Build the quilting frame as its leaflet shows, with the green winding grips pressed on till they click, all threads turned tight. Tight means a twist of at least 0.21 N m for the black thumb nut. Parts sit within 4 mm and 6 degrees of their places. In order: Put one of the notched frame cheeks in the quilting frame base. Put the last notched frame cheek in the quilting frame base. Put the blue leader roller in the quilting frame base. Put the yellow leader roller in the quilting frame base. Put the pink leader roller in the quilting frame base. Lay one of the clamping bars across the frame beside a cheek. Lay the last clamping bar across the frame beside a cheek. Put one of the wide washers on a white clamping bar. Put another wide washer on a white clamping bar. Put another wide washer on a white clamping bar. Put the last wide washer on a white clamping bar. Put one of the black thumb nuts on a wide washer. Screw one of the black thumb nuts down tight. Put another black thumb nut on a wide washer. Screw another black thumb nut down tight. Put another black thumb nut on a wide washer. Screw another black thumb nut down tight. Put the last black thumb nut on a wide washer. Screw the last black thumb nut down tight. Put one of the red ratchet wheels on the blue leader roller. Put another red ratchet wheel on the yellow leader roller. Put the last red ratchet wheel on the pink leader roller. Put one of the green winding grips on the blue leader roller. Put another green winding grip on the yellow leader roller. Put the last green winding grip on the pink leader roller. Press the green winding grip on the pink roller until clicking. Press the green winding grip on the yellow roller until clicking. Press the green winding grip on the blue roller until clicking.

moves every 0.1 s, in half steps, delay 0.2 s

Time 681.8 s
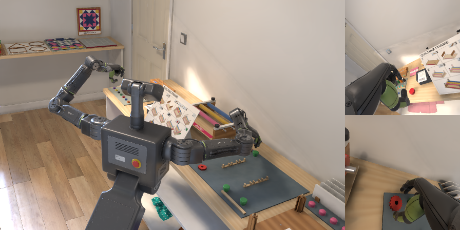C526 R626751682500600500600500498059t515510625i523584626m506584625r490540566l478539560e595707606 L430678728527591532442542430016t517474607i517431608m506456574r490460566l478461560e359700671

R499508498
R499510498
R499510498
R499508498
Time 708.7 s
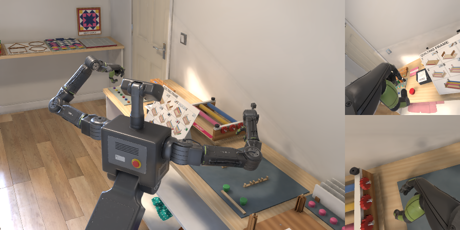C526 R614737681459575552586551495049t515515624i523579625m507579625r490540566l478539560e600710584 L430678728527591532442542430016t517474607i517431608m506456574r490460566l478461560e359700671

R553524464455486457500
R546528469460486459500
R530530478468488469500
R515526488478492480500
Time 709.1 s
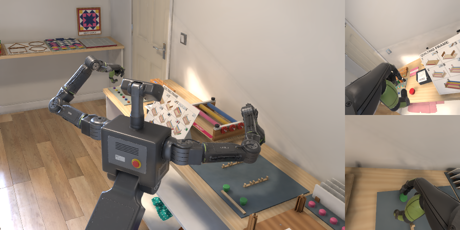C526 R629742671487598514599514494049t515515624i523579625m507579625r490540566l478539560e599706591 L430678728527591532442542430016t517474607i517431608m506456574r490460566l478461560e359700671

R504516494490496489500
R499504498
hold
hold
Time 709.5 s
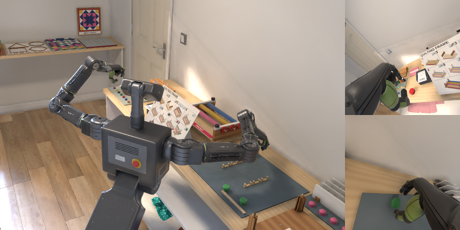C526 R633747668500600500600500498049t515515624i523579625m507579625r490540566l478539560e599707593 L430678728527591532442542430016t517474607i517431608m506456574r490460566l478461560e359700671

R499514498
R499530498502502499500
R501534497
R499526498
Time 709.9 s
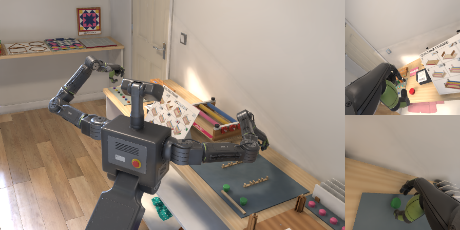C526 R633749668500600500600500498049t515515624i523579625m507579625r490540566l478539560e599709592 L430678728527591532442542430016t517474607i517431608m506456574r490460566l478461560e359700671

R499514498
hold
R499498498
hold
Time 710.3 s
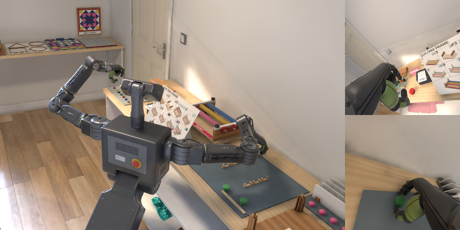C526 R633754668500600500600500497049t515515624i523579625m507579625r490540566l478539560e599710592 L430678728527591532442542430016t517474607i517431608m506456574r490460566l478461560e359700671

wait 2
Rt500505500i500495500m500496500
hold
Rt500505500m500496500
Rt500504500i500496500m500496500
Rt500504500i500496500m500496500
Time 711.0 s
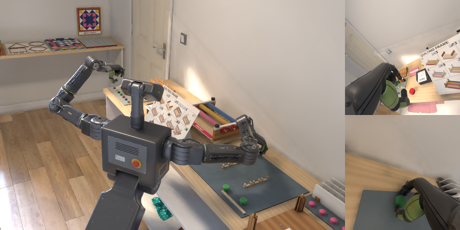C526 R633754668500600500600500497041t515519624i523574625m507575625r490540566l478539560e599710592 L430678728527591532442542430016t517474607i517431608m506456574r490460566l478461560e359700671

Rt500504500i500496500m500496500
Rt500504500i500496500m500496500
Rt500504500i500496500m500496500
Rt500504500i500496500m500496500
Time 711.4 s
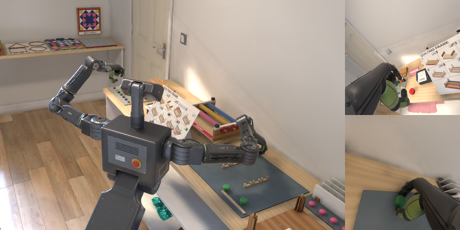C526 R633754668500600500600500497032t515523624i523569625m507571625r490540566l478539560e599710592 L430678728527591532442542430016t517474607i517431608m506456574r490460566l478461560e359700671

Rt500499500i501500500m500496500
Rt500504499i500499500m500499500
Rt501513497i499495499m499496499r500500498l500500498
Rt502522494i499490497m499493497r500500497l501500497
Rt502523493i499489497m499490496
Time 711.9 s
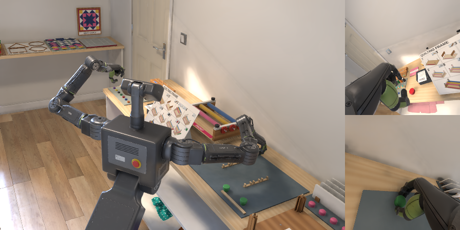C526 R633754668500600500600500497029t515524624i524568625m507568625r490540566l478539560e599710592 L430678728527591532442542430016t517474607i517431608m506456574r490460566l478461560e359700671

Ri499488497m500489496r500500497l501501497
Rr500500497
Rl500500498
Rr500500497l500500498
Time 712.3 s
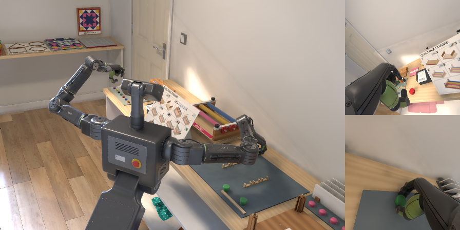C526 R633754668500600500600500497026t515527624i524567625m506567625r490540563l479540556e599710592 L430678728527591532442542430016t517474607i517431608m506456574r490460566l478461560e359700671

hold
R499486498r500500497l500501498
R499464498
R499448498503500503500
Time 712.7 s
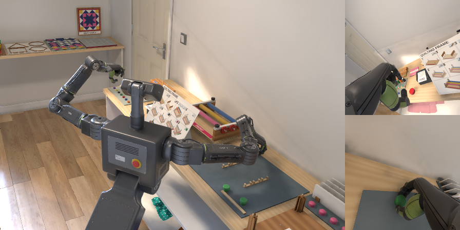C526 R633753668500600500600500497026t515527624i524567625m506567625r491540559l479540553e599710592 L430678728527591532442542430016t517474607i517431608m506456574r490460566l478461560e359700671

R499444496507502508500r499501498l500501498
R498454488519506517500
R493474481532510529500e508492446
R491494480541514538500r500502499
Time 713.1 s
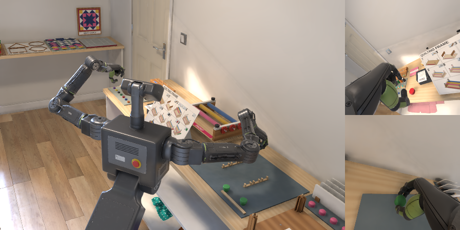C526 R632743668494600507600507495026t515527624i524567625m506567625r490541557l478541551e599707590 L430678728527591532442542430016t517474607i517431608m506456574r490460566l478461560e359700671

R489506487546516545500
R490510502549516546500
R492510518548516544500
R494508536548516544500
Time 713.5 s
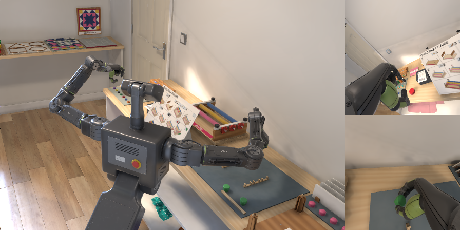C526 R629743667467585541592539492026t515527624i524567625m506567625r490542556l478541551e600709577 L430678728527591532442542430016t517474607i517431608m506456574r490460566l478461560e359700671

R497504552548516544500
R499502568548514544500
R500498583548514544500
R499494592545516543500e492532550
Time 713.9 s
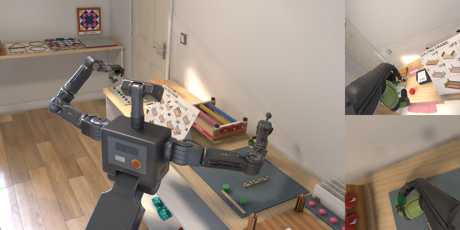C526 R628743679450550571573568503026t515527624i524567625m506567625r490542556l478541551e600713576 L430678728527591532442542430016t517474607i517431608m506456574r490460566l478461560e359700671

R495490599545516541500e488536562
R493492587538512533500e486536560
R489496564526508525500e487530545
R490494538516506515500e491520527
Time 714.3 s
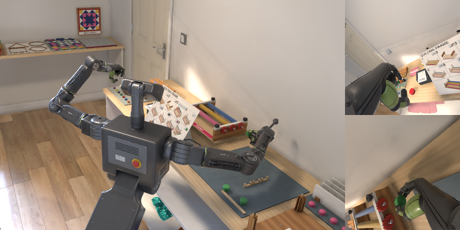C526 R627740700449510586551584521026t515527624i524567625m506567625r490542556l478541551e598721588 L430678728527591532442542430016t517474607i517431608m506456574r490460566l478461560e359700671

R495498515e495508510
hold
hold
hold
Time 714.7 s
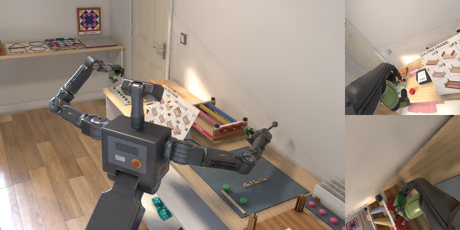C526 R626740705451500587546585525026t515527624i524567625m506567625r490542556l478541551e596723592 L430678728527591532442542430016t517474607i517431608m506456574r490460566l478461560e359700671

hold
Rt501521494i498488496
R497496499
hold
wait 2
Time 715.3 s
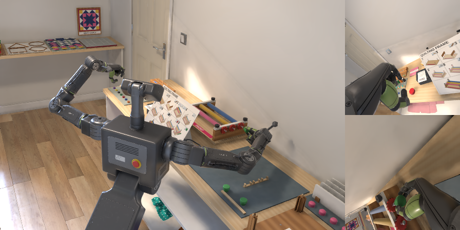C526 R626740705451500587546585525026t515526624i524566625m506567625r490542556l478541551e597723592 L430678728527591532442542430016t517474607i517431608m506456574r490460566l478461560e359700671

R499496498502500499500
hold
hold
hold
hold
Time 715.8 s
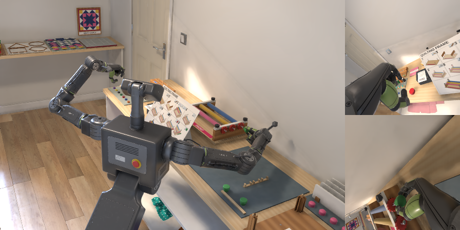C526 R626739705451500587546585526026t515526624i524566625m506567625r490542556l478541551e596723591 L430678728527591532442542430016t517474607i517431608m506456574r490460566l478461560e359700671

R497498499
R495498504
R494496506500502500500
R492496507
R491496505t503522493
R494498506
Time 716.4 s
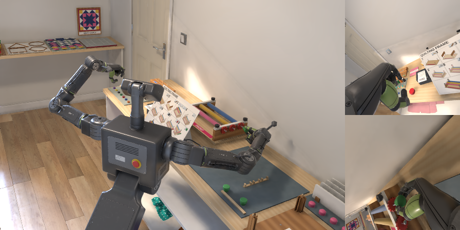C526 R625739706452500588546585526026t515526624i524566625m506567625r490542556l478541551e596723592 L430678728527591532442542430016t517474607i517431608m506456574r490460566l478461560e359700671

R496498506
R496498506
R495496504
R495496504
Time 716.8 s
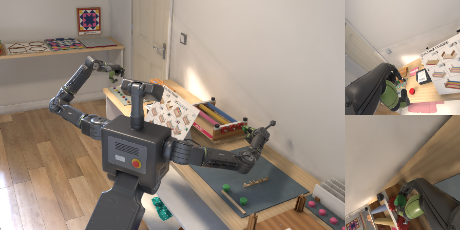C526 R624739708452500588546585526026t515526624i524566625m506567625r490542556l478541551e596723593 L430678728527591532442542430016t517474607i517431608m506456574r490460566l478461560e359700671

R496498506
R496498506
R496498506
R492498507
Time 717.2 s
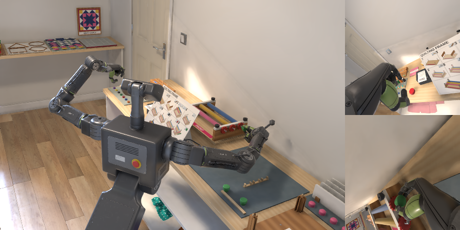C526 R624739709452500588546585525026t515526624i524566625m506567625r490542556l478541551e596723594 L430678728527591532442542430016t517474607i517431608m506456574r490460566l478461560e359700671

R499498498
hold
R502496493
R499496496
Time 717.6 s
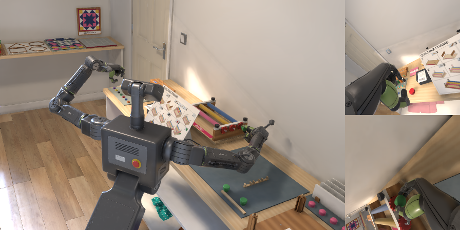C526 R624739710452500588546585525026t515526624i524566625m506567625r490542556l478541551e596724595 L430678728527591532442542430016t517474607i517431608m506456574r490460566l478461560e359700671

hold
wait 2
R496496501
R496496506
R495498508
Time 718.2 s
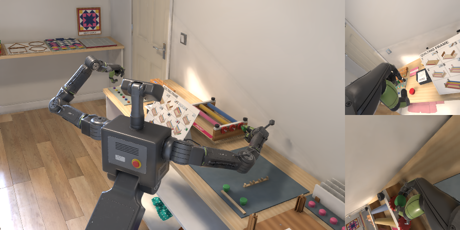C526 R623739709452500588546585525026t515526624i524566625m506567625r490542556l478541551e596724594 L430678728527591532442542430016t517474607i517431608m506456574r490460566l478461560e359700671

R492498507
R492496507
R494496506
hold
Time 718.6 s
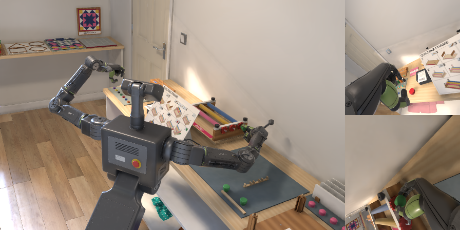C526 R622739711452500588546585525026t515526624i524566625m506567625r490542556l478541551e595724596 L430678728527591532442542430016t517474607i517431608m506456574r490460566l478461560e359700671

R498496501
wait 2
Rt501514496i498492498m500493497
Rt500503500i500498500m500498500
Rt500499500i500502500m500502500
Rt500497500i500504500m500504500
Rt500494500i500506500m500506500r500500501l500500501
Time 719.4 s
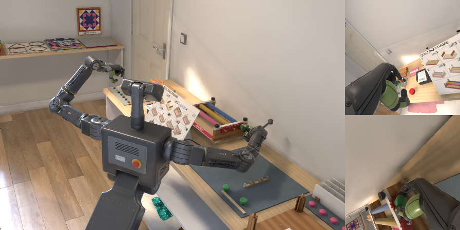C526 R622739712452500588546585525027t515525624i524567625m506568625r490542556l478541551e595724596 L430678728527591532442542430016t517474607i517431608m506456574r490460566l478461560e359700671

Ri500506500m500506500r500500503l500499503
Ri500504500r500499504
Rt500499500m500501500r500498507l501498506
Rr500499504l500500504
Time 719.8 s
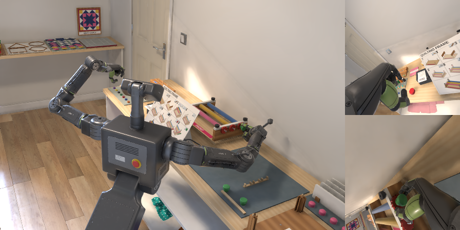C526 R622739712452500588546585526039t515520624i524574625m506574625r490542558l478541553e595724597 L430678728527591532442542430016t517474607i517431608m506456574r490460566l478461560e359700671

Rr500500504
Rr500500502l500500502
Rr500500502
R499498498r500500502
Rr500500502l501500501
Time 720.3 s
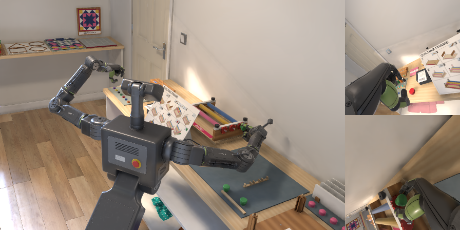C526 R622739712452500588546585525040t515519624i524575625m506575625r490541565l478540559e595724596 L430678728527591532442542430016t517474607i517431608m506456574r490460566l478461560e359700671

hold
R501498496l501499501
hold
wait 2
R510498481t500497500i500502500m500502500
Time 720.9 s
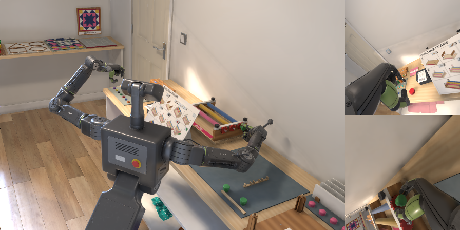C526 R622739712452500588546585525040t515519624i524575625m506575625r490541566l479539560e595724596 L430678728527591532442542430016t517474607i517431608m506456574r490460566l478461560e359700671

R519496463t500495500i500504500m500505500
R524496453495498493500
R521494452486494486500
R512488457475488473500
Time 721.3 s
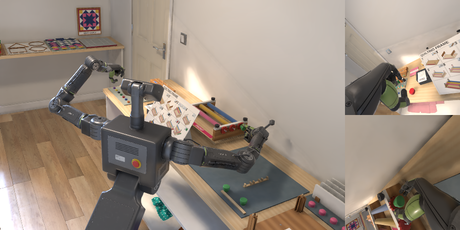C526 R625739707452500588547585525046t515516624i524577625m506578625r490541566l479539560e597723591 L430678728527591532442542430016t517474607i517431608m506456574r490460566l478461560e359700671

R501484461467482463500
R494482453461480457500
R494480443458480455500
R496478431462482459500
